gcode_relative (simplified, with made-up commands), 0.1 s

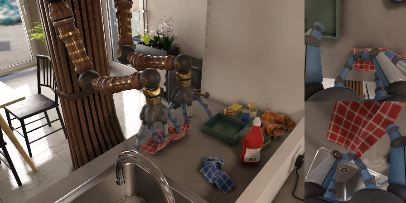R 686 -259 998, 14 -1 -99, 95 -27 14, 0, tips 0 -10 176, 116 0 177, 0 9 175, -115 0 177. L 703 -49 998, 13 -1 -99, 72 -69 11, 0, tips 0 11 175, 116 0 177, 0 -7 173, -116 0 177. Base. Camera 1223 -991 1686, -54 69 -48, 80 60 -3

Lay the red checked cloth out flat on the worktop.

T1 G91 G1 X-5.3 Y-1.4 Z-0.3 A-0.1 B0.3 C0.0 S0.0
T2 G91 G1 X-7.5 Y-0.9 Z-0.7 A-0.2 B0.2 C0.0 S0.0
